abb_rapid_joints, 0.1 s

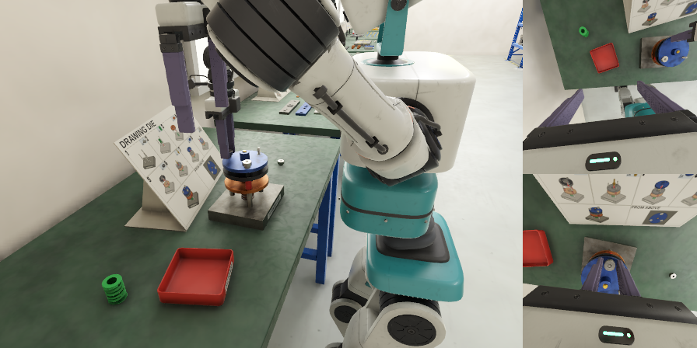R joints 99 20 -87 89 -81 97 -110, 468 -59 1021, 0 0 -100, -1 -100 0, 33. L joints 145 46 -106 96 131 -110 53, 366 238 1236, 0 0 -100, 0 -100 0, 128. Torso joints 368. Base. Camera 111 724 1394, 28 -84 -47, -96 -29 -5
T_ROB_R: MoveAbsJ [99.3,20.4,-86.7,88.9,-81.4,96.6,-110.2], vmax, fine, tool0;
T_ROB_R: g_MoveTo 32.6;
T_ROB_L: MoveAbsJ [145.4,45.5,-106.2,96.1,131.1,-110.0,52.7], vmax, fine, tool0;
T_ROB_L: g_MoveTo 128.0;
Set_torso [368.4];
Set_base [0.0,0.0,0.0];

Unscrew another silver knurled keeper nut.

T_ROB_R: MoveAbsJ [100.9,20.4,-88.7,88.8,-80.0,95.3,-81.5], vmax, fine, tool0;
T_ROB_L: MoveAbsJ [145.4,45.5,-106.2,96.0,131.2,-110.1,52.7], vmax, fine, tool0;
